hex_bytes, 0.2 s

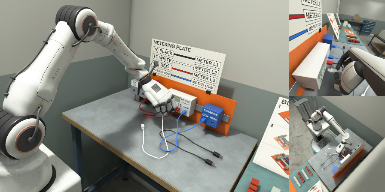R 163 519 961, 33 90 27, 63 0 -78, 2, tips 25 49 155, 27 81 157, 9 64 89, -14 61 79, -31 59 72. Base. Camera 596, 3 42 91, 100 -8 0

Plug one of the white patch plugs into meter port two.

85D7EC82682D8037C6FFC800800800800800800800800800800800800800800800800800800
